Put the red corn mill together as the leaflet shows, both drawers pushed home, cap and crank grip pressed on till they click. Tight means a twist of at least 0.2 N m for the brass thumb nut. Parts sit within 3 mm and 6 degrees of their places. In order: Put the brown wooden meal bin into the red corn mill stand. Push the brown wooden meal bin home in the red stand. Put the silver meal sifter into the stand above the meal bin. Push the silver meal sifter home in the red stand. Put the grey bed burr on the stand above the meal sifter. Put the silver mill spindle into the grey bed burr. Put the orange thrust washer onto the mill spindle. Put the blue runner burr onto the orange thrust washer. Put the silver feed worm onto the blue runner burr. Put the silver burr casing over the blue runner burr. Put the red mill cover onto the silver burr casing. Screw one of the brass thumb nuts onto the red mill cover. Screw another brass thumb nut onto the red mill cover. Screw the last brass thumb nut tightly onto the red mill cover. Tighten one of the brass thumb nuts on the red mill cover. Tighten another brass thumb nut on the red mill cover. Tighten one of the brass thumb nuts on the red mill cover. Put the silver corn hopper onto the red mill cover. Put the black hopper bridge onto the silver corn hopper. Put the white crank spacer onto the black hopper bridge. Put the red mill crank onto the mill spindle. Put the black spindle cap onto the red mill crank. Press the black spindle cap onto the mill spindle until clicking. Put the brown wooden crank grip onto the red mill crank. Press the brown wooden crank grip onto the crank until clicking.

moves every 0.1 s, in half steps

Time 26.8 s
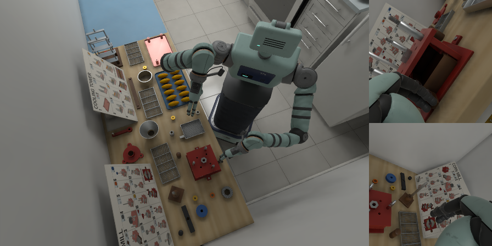C567 R506672344500600500464500407081t513490603i518589604m503590605e476677405 L550755304484596476592523531041t513487605i518434605m503434605e647741333

L530476517502492500500i500499500m500499500
L526474523506482501500i500502500m500501500
L523474525508474499500
L519474526508470499500m500502500
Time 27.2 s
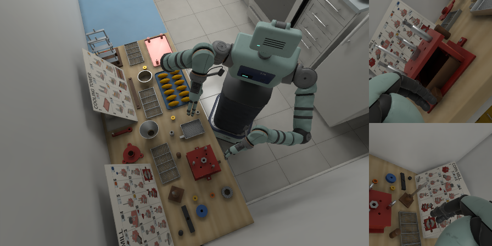C567 R506672344500600500464500407081t513490603i518589604m503590605e476677405 L556750309487597478588521543042t513487605i518434606m503433606e650740333

L517472526506468501500
L517472526506468501500
L517472526508468501500
L517472526508468499500
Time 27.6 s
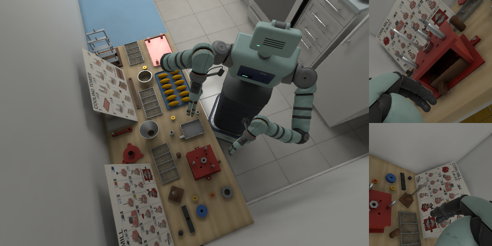C567 R506672344500600500464500407081t513490603i518589604m503590605e476677405 L559745314491598480575519564041t513487605i518434606m503434606e647740333

L517474524508470499500
L517476524508472501500
L514480520506476501500
L511484513504482500500
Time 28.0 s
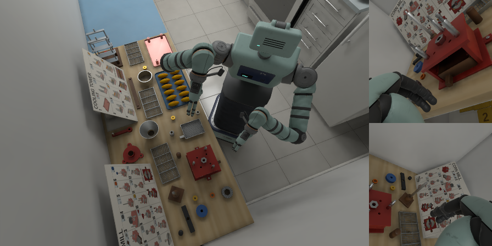C567 R506672344500600500464500407081t513490603i518589604m503590605e476677405 L563740319495599484559516579041t513487605i518434606m503435606e642738332

L507490509
L504494504500498498500
hold
hold
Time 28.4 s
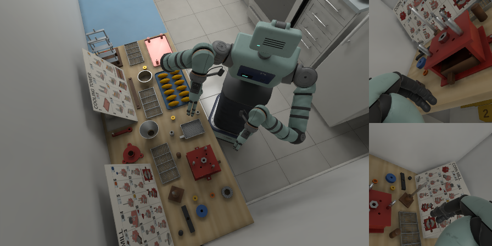C567 R506672344500600500464500407081t513490603i518589604m503590605e476677405 L563739320496599485556515581041t513487605i518434606m503435606e641737332

B500499500
B496494497
B490485491
B483474484
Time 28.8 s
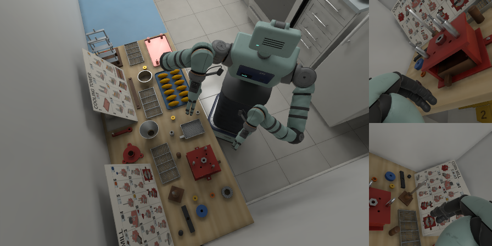C567 R504672347500600501462501407081t513490603i518589604m503590605e474677410 L561740322496599486557514581041t513487605i518434606m503435606e637737334

B477465479
B471457475
B468452472
B466450470
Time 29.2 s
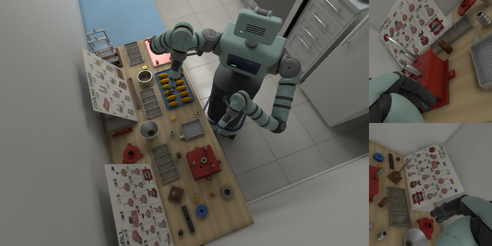C567 R483672374500600500456500410081t513490603i518589604m503590605e459677438 L539739345495599485563515576041t513487605i518434606m503435606e617737350

B466450469
B468451471
B471456474
B475463478
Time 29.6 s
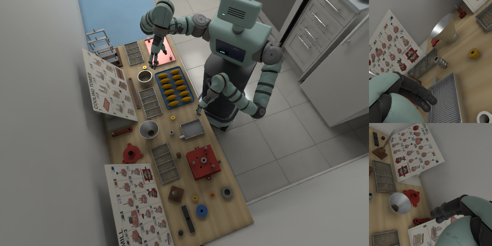C567 R463672407500600500448500415081t513490603i518589604m503590605e445677472 L515739373494599486570515570041t513487605i518434606m503435606e594737371

B481471482
B488481488
B495492495
hold
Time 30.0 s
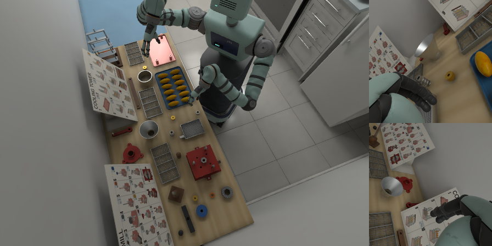C567 R455672422500600500445500417081t513490603i518589604m503590605e440677486 L506739386493599486572515567041t513487605i518434606m503435606e585737380

hold
hold
hold
hold
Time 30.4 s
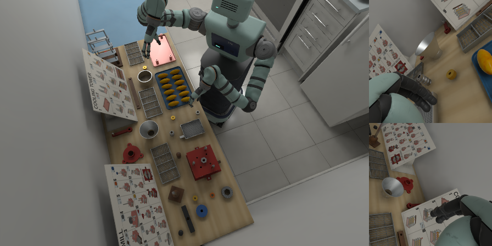C567 R456672420500600500445500417081t513490603i518589604m503590605e440677487 L507739384493599486572515568041t513487605i518434606m503435606e585737380

hold
hold
hold
hold
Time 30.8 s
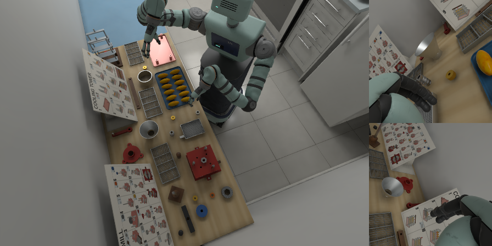C567 R456672420500600500445500417081t513490603i518589604m503590605e440677487 L507739384493599486572514568041t513487605i518434606m503435606e585737380

hold
Lt500504500i500494499m500498499
Lt500518500i500480497m500486499
Lt500531494i500469492m500472495
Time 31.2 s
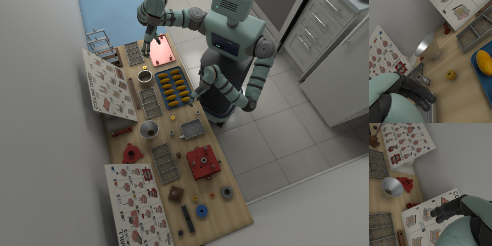C567 R456672420500600500445500417081t513490603i518589604m503590605e440677487 L507739385493599486572515568051t512493605i518427605m503431605e585737380

Lt499535487i500464486m500465490
Lt500528484i500474487m500470488
Lt500516489i500485491
Lm500490494
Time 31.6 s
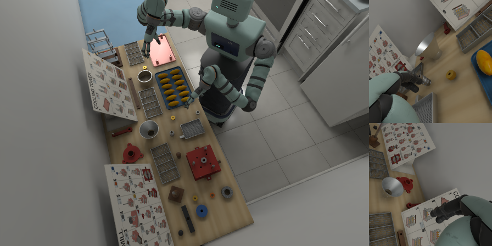C567 R456672420500600500445500417081t513490603i518589604m503590605e440677487 L507739384493599486572515568081t512529592i518392591m503394594e585737380

Lt501502497
L502496500t500499501i500504503m500502502
L499498492502492502500t500496504i500507505m500505504
L494498481504482502500
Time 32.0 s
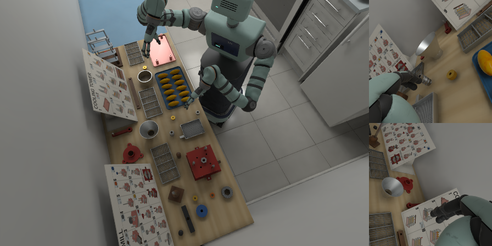C567 R456672420500600500445500417081t513490603i518589604m503590605e440677487 L507739384493599487571514569081t513529591i518393593m503393594e585737380

L491498473504474504500t500496503i500506504m500505504
L490500467503470506500
L488500462505468507500t500498501
L488500462505468507500t500498502
